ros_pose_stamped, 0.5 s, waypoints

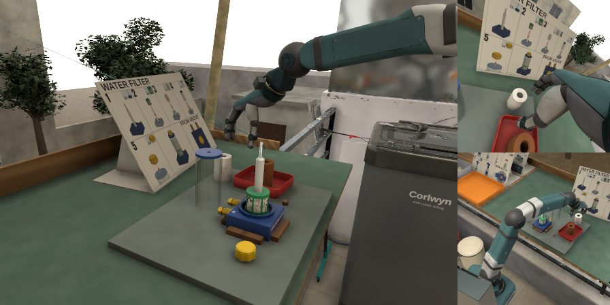R 674 -233 134, 11 14 -98, 80 -60 1, 69, tips 15 5 124, 24 88 125, 6 89 125. Base. Camera 477 495 351, 28 -90 -32, -95 -31 4
pose: {position: {x: 0.6736, y: -0.2333, z: 0.1336}, orientation: {x: -0.889, y: -0.448, z: -0.084, w: 0.039}}
gripper: {position: 0.0685}
thumb: {thumb_x: 0.0152, thumb_y: 0.0049, thumb_z: 0.1243}
index: {index_x: 0.0238, index_y: 0.0882, index_z: 0.1254}
middle: {middle_x: 0.0063, middle_y: 0.0887, middle_z: 0.1252}
base: {forward: 0.0000, left: 0.0000, turn_left: 0.000}

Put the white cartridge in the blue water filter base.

pose: {position: {x: 0.7184, y: -0.2363, z: 0.1204}, orientation: {x: -0.909, y: -0.387, z: -0.141, w: 0.058}}
gripper: {position: 0.0688}
thumb: {thumb_x: 0.0148, thumb_y: 0.0045, thumb_z: 0.1242}
index: {index_x: 0.0238, index_y: 0.0884, index_z: 0.1254}
middle: {middle_x: 0.0063, middle_y: 0.0888, middle_z: 0.1250}
base: {forward: 0.0000, left: 0.0000, turn_left: 0.001}
